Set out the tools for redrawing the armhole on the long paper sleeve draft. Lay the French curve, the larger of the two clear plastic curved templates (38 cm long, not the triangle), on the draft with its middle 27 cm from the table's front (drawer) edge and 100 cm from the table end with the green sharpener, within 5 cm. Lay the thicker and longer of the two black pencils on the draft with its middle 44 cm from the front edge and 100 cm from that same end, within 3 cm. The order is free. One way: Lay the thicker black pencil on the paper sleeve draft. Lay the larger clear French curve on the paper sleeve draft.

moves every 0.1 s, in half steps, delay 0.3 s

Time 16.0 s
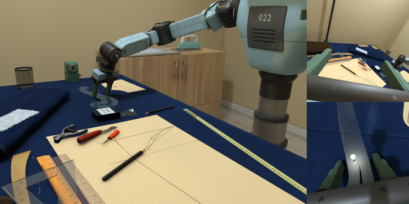C518 R442590553473594523566500576049e512524587 L572501383401506514513486598110e662560397

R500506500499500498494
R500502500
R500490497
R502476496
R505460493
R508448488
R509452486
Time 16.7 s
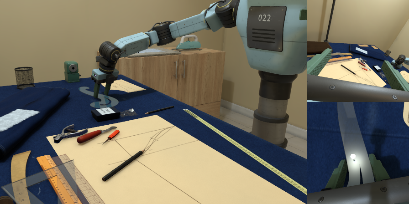C518 R442589553474594523566500576048e512523588 L572501383401506514513486598110e662560397

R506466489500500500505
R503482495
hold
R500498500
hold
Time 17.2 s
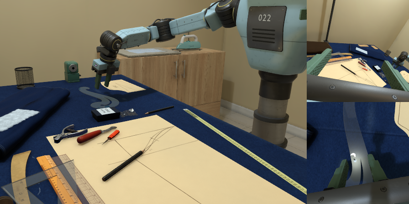C518 R443578550473594522565501576044e512520589 L572501383401506514513486598110e662560397

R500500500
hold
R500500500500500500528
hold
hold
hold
